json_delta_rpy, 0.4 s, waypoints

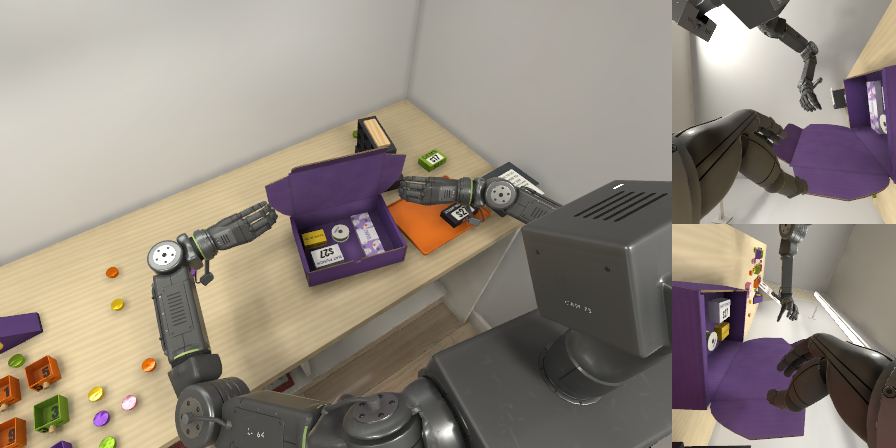R 554 -107 174, 84 36 -41, -21 91 36, 27, tips 13 19 104, 17 58 106, 4 59 105, -11 59 102, -23 61 92. L 582 249 213, 65 -70 -29, 55 70 -45, 59, tips 13 -3 105, 17 -75 106, 3 -75 106, -10 -75 102, -23 -78 91. Base. Camera 25 287 865, 57 -22 -79, -38 -92 -2

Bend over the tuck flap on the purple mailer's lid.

{"right": {"position": {"x": -24.9, "y": 38.6, "z": -10.8}, "rotation": {"roll": 7.4, "pitch": 21.9, "yaw": -16.5}, "thumb": {"thumb_x": 0.1, "thumb_y": -0.1, "thumb_z": 0.0}, "index": {"index_x": 0.0, "index_y": 0.2, "index_z": 0.0}, "middle": {"middle_x": 0.0, "middle_y": 0.6, "middle_z": -0.2}, "ring": {"ring_x": 0.0, "ring_y": -0.1, "ring_z": 0.0}, "little": {"little_x": -0.1, "little_y": 0.4, "little_z": 0.2}}, "left": {"position": {"x": -2.9, "y": -2.9, "z": 17.9}, "rotation": {"roll": -12.0, "pitch": 21.4, "yaw": -1.8}, "grip": 0.73, "thumb": {"thumb_x": 0.0, "thumb_y": 0.1, "thumb_z": 0.0}, "index": {"index_x": 0.0, "index_y": -0.2, "index_z": 0.0}, "middle": {"middle_x": 0.0, "middle_y": 0.0, "middle_z": 0.2}, "ring": {"ring_x": 0.0, "ring_y": -0.2, "ring_z": 0.0}, "little": {"little_x": -0.1, "little_y": -0.2, "little_z": 0.0}}}
